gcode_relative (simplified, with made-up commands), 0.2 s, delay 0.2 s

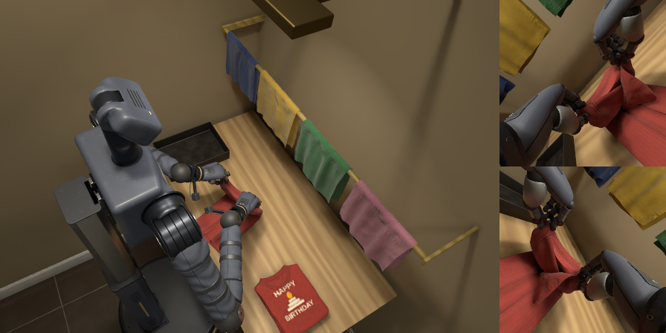R 413 -64 957, 34 7 -94, 76 57 32, 0, tips 17 44 122, 21 58 125, 4 57 125, -13 53 122, -28 55 109. L 385 89 959, 34 6 -94, -91 26 -31, 0, tips 16 -44 122, 21 -57 125, 4 -56 124, -13 -52 122, -28 -54 109. Base. Camera -44 -658 2248, 36 47 -81, 83 -56 4

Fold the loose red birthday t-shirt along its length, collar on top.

T1 G91 G1 X-16.4 Y-3.5 Z-13.1 A0.2 B-1.7 C0.0 S0.0
T2 G91 G1 X-16.4 Y-4.0 Z-11.9 A0.2 B-1.7 C0.0 S0.0
